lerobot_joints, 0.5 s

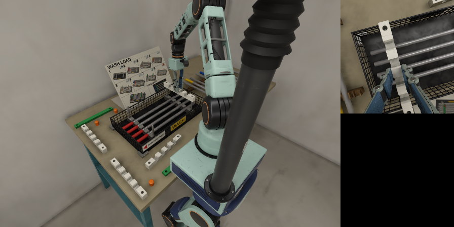R joints 39 42 11 89 -8 59 -26, 463 -265 142, -13 9 -99, 0 100 9, 24. Torso joints 397. Base. Camera -178 425 752, 54 -53 -65, -70 -71 -1
{"j1.pos": 38.9, "j2.pos": 41.8, "j3.pos": 10.6, "j4.pos": 89.0, "j5.pos": -7.8, "j6.pos": 59.1, "j7.pos": -26.1, "grip.pos": 17, "t1.pos": 397.2, "forward.pos": 0.0, "left.pos": 0.0, "turn_left.pos": 0.0}

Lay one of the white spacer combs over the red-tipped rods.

{"j1.pos": 38.3, "j2.pos": 46.5, "j3.pos": 9.8, "j4.pos": 89.4, "j5.pos": -8.4, "j6.pos": 54.0, "j7.pos": -25.7, "grip.pos": 1, "t1.pos": 397.2, "forward.pos": 0.0, "left.pos": 0.0, "turn_left.pos": 0.0}
